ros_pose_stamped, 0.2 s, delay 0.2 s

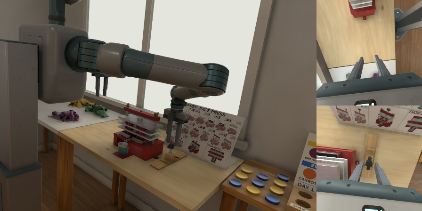R 499 -350 111, 0 0 -100, -3 -100 0, 42. L 465 219 252, 0 0 -100, -100 1 0, 44. Base. Camera -417 -927 542, 78 59 -22, 62 -77 11
right_pose: {position: {x: 0.4993, y: -0.3498, z: 0.1111}, orientation: {x: 1.000, y: -0.016, z: -0.001, w: 0.001}}
right_gripper: {position: 0.0422}
left_pose: {position: {x: 0.4647, y: 0.2191, z: 0.2516}, orientation: {x: 0.704, y: -0.710, z: 0.001, w: 0.001}}
left_gripper: {position: 0.0439}
base: {forward: 0.0000, left: 0.0000, turn_left: 0.000}

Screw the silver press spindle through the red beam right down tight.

right_pose: {position: {x: 0.4989, y: -0.3494, z: 0.0890}, orientation: {x: 1.000, y: -0.018, z: -0.001, w: 0.000}}
left_pose: {position: {x: 0.4650, y: 0.2189, z: 0.2515}, orientation: {x: 0.704, y: -0.710, z: 0.001, w: 0.000}}
